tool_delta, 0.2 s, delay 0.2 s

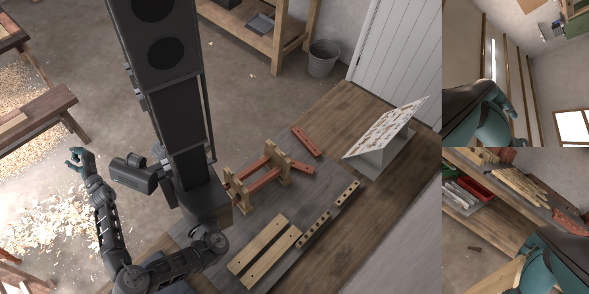R -312 1939 844, 0 100 1, 69 0 -73, 34, tips 15 14 124, 15 81 125, 6 45 62, -10 43 55. L -643 1056 699, -93 0 36, -32 47 -82, 22, tips 16 -21 124, 15 -72 125, 7 -43 74, -10 -40 66. Base. Camera 2323, -5 83 56, 100 6 0

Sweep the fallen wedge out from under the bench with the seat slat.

R498524503500500494485t502521497i502479497m500500500r500500500 L500500500 B500500500
